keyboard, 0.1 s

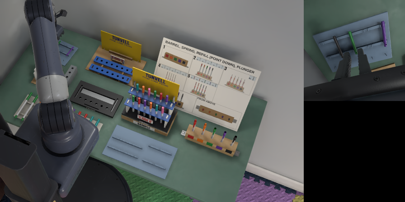R -391 1632 1266, 0 100 0, 89 0 -45, 17. Base. Camera 1689, 3 86 51, 100 -4 0

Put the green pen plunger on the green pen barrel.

> d3 f10 w5
